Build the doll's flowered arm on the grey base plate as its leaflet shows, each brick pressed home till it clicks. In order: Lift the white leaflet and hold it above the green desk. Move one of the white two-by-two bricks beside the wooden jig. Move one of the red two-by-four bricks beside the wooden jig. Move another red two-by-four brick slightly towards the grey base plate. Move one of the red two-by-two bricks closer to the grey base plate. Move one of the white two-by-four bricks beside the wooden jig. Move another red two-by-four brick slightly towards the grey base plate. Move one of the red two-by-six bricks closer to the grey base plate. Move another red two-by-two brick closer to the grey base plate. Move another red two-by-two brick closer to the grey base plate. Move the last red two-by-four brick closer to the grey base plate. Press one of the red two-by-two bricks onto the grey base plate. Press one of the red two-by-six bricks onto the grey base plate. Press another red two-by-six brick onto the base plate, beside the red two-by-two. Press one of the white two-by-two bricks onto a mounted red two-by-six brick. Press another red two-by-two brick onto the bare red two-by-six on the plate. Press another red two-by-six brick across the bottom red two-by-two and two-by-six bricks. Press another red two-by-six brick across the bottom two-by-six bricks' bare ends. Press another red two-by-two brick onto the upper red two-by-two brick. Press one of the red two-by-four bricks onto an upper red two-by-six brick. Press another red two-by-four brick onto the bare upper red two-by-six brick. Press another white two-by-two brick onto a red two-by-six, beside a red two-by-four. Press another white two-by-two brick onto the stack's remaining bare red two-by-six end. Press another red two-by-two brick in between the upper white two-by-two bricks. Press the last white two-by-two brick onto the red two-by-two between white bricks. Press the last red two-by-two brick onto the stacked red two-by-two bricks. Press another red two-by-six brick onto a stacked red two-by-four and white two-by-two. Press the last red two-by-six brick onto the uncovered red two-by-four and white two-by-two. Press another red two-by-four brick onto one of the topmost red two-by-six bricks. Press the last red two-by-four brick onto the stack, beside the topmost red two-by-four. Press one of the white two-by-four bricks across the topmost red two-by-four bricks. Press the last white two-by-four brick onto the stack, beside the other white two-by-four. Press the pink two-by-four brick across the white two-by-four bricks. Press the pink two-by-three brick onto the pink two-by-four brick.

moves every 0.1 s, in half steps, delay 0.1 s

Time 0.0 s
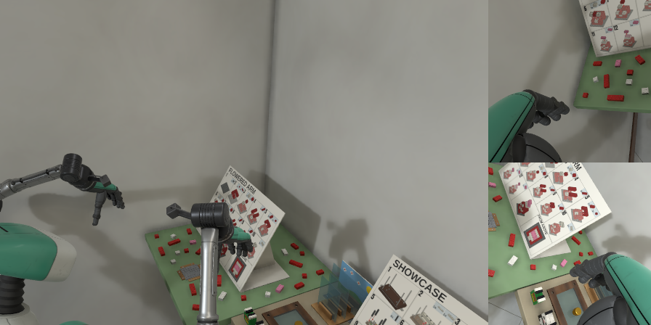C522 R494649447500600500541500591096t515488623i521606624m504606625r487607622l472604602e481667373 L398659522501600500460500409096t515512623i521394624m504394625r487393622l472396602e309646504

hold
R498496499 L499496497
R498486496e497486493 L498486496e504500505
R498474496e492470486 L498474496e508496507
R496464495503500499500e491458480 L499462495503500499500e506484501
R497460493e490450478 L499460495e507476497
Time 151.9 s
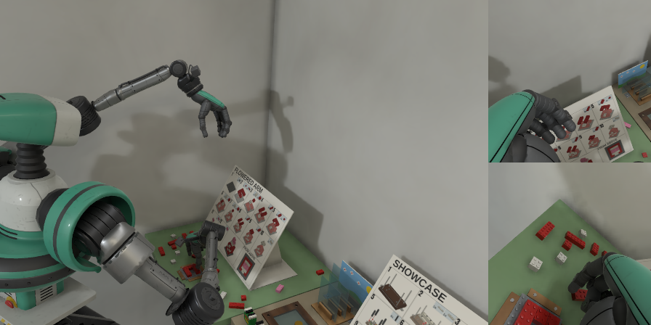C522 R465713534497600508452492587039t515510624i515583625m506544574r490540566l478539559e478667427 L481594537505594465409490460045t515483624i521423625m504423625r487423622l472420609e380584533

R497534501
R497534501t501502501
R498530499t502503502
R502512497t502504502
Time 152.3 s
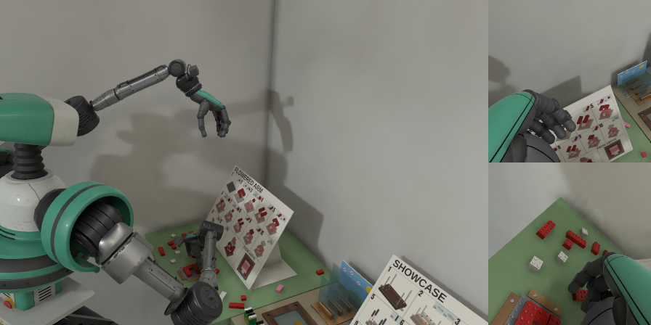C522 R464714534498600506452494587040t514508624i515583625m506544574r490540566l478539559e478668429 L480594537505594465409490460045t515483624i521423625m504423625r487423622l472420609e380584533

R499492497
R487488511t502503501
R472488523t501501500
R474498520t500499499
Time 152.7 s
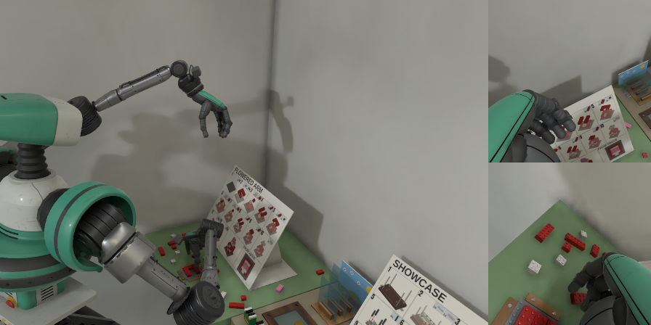C522 R462712536497600507452493587036t516512625i515583625m506544574r490540566l478539559e478668430 L481595538505593465409490460045t515483624i521423625m504423625r487423622l472420609e380584533

R485508514
R495524509
R497534505
R498536499
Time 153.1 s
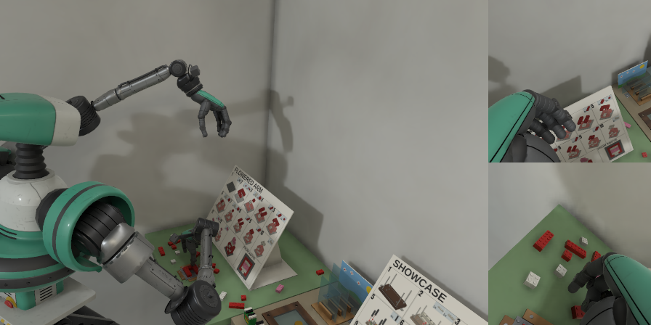C522 R460713539497600508452492587040t517508624i515583625m506544574r490540566l478539559e477670432 L481594537505594465409490460045t515483624i521423625m504423625r487423622l472420609e380584533

R501530498t498503501
R504510498
R508492495t498503501
R515486490t498503501
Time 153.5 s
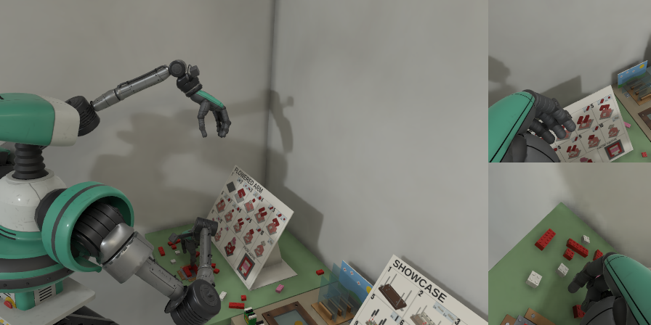C522 R460713538497600506452494587037t515511624i515583625m506544574r490540566l478539559e477669432 L481595538505593465409490460045t515483624i521423625m504423625r487423622l472420609e380584533

R519488484t499501500
R513498482t501499500
R506508490
R501524498
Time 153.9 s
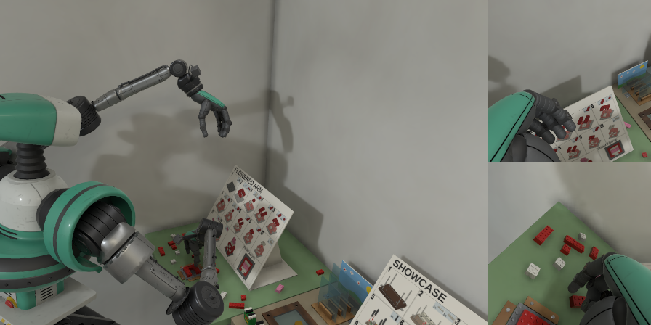C522 R463713535497600508452492587037t515511625i515583625m506544574r490540566l478539559e478668429 L481594537505594465409490460045t515483624i521423625m504423625r487423622l472420609e380584533

R499536502
R497536501
R499532497t499502500
R502512497
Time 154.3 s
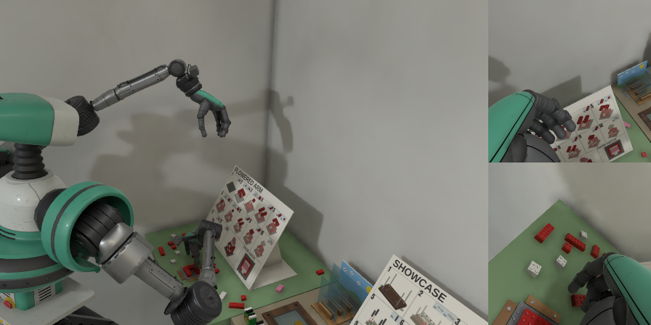C522 R463714536498600507452493587039t515509624i515583625m506544574r490540566l478539559e478668430 L480594537506594465409491460045t515483624i521423625m504423625r487423622l472420609e380584533

R503492495t500503501
R503478499
R500470500
R499478497t500499500
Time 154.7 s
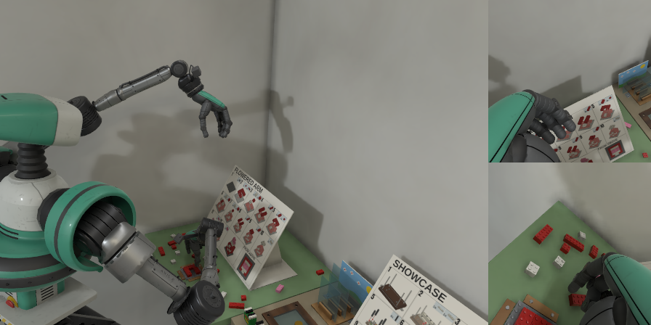C522 R464710535497600507452492587037t515512625i515583625m506544574r490540566l478539559e479667429 L481595538505593465409490460045t515483624i521423625m504423625r487423622l472420609e380584533

hold
hold
hold
R488496504t500502500i500497500
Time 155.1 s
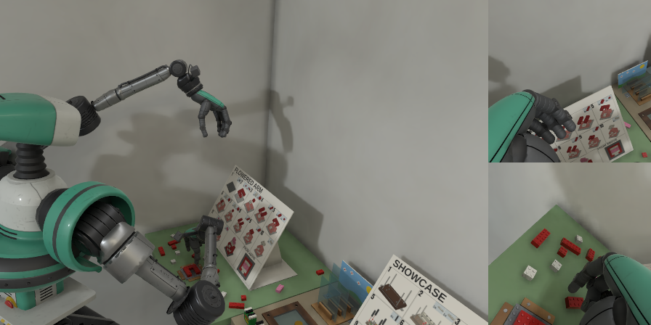C522 R464709535497600508452492587038t515511625i515583625m506544574r490540566l478539559e479667429 L481595537505594465409490460045t515483624i521423625m504423625r487423622l472420609e380584533

R471490506498498499500t500508500i500491500
R450490510495496497500t500511500i500488500
R435494515495494497500t500511500i500488500
R431502514495494497500t500510500
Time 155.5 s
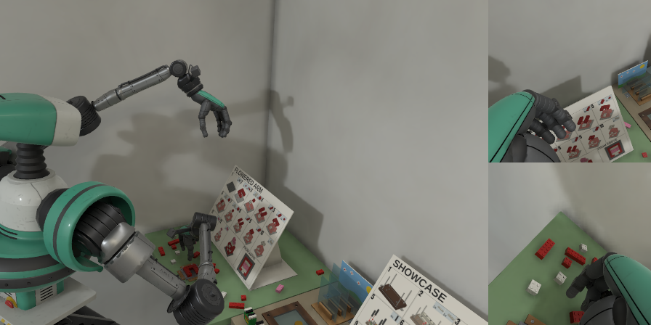C522 R454708537498600505449495586022t515521625i515571625m506544574r490540566l478539559e478669433 L481594537505594465409490460045t515483624i521423625m504423625r487423622l472420609e380584533

R438508514495494497500t500505500i500495500
R457514509t500504500i500496500
R476516504498498499500t500504499i500495499
R490512501t501516495i502484495m500500498r500500498l501500498
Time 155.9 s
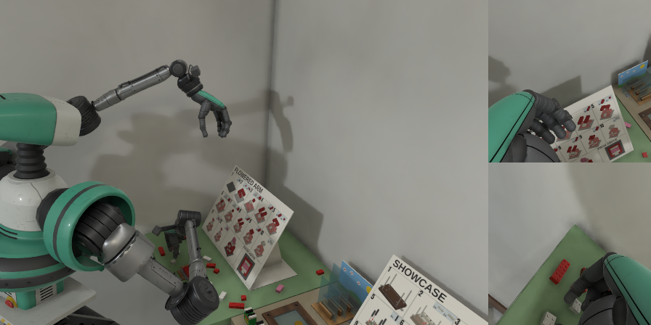C522 R445711539499600502447498585012t515527625i515565625m506544574r490540566l478539559e475671438 L481595538505594465409490460045t515483624i521423625m504423625r487423622l472420609e380584533

Rt500504499i500496499m500500501r500500501l501500500
Rt501509498i501492498m500500498r500500498l500500499
R498500499t500493503i499509503m500500501r500500501l500500501
Rt500494502
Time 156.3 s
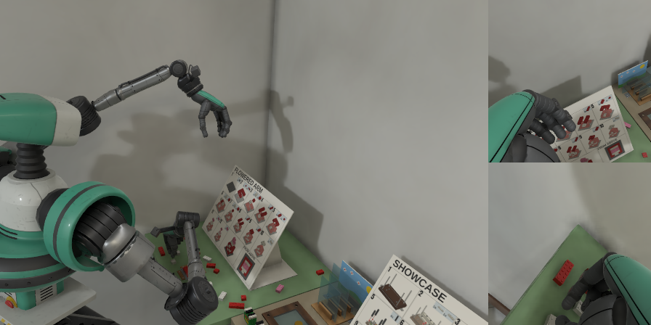C522 R444711539499600502447498585000t516536623i516557624m506544573r490540565l479539559e474672438 L481595537505594465409490460045t515483624i521423625m504423625r487423622l472420609e380584533

R503504495
R506508490
R505514491
R502518497
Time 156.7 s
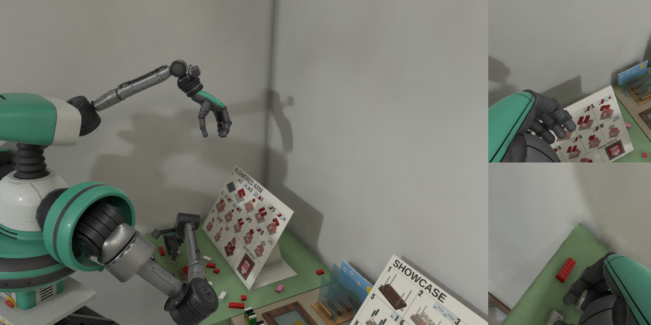C522 R445713538499600502447498584010t515529625i516565626m506544574r490540566l479539559e475672436 L481595537505594465409490460045t515483624i521423625m504423625r487423622l472420609e380584533

R500522500
R500522500498500499500
R500516500
R500510500
